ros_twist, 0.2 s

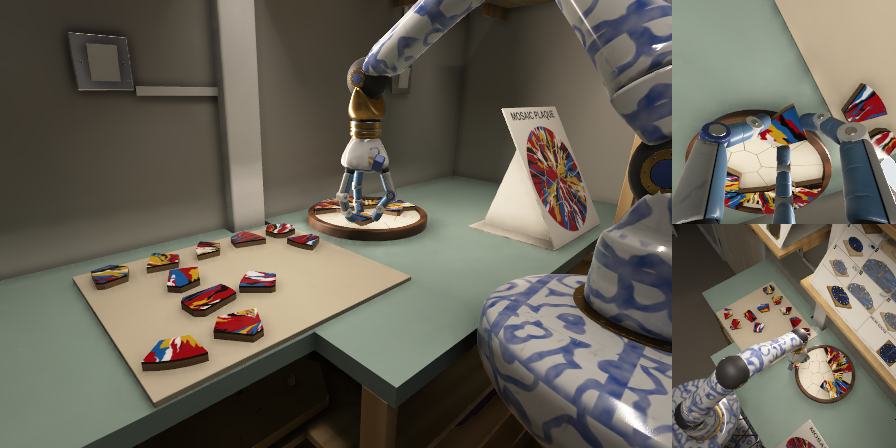R 531 -17 64, 0 0 -100, 89 45 0, 39, tips 0 -26 147, 24 15 146, -25 14 147. Base. Camera 28 541 294, 68 -66 -32, -69 -72 1

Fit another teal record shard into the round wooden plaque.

twist: {linear: {x: 0.020, y: -0.275, z: -0.001}, angular: {x: 0.03, y: -0.01, z: 0.84}}
gripper: {position: 0.025}
thumb: {thumb_x: 0.000, thumb_y: 0.000, thumb_z: 0.000}
index: {index_x: 0.000, index_y: 0.000, index_z: 0.000}
middle: {middle_x: 0.000, middle_y: 0.000, middle_z: 0.000}
cmd_vel: {linear: {x: 0.000, y: 0.000}, angular: {z: 0.00}}
